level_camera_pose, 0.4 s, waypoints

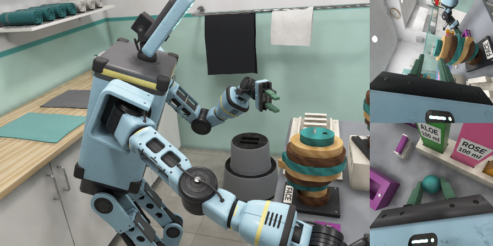R 358 760 622, 54 82 20, 35 0 -94, 43. L 276 490 1164, 25 0 -97, 0 100 0, 37. Base. Camera 765, -4 42 91, 99 10 0
R589690406554582520535500406043 L569622541525500403500600500037 B500500500

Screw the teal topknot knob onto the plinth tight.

R584681404554582520535500406032 L569623541
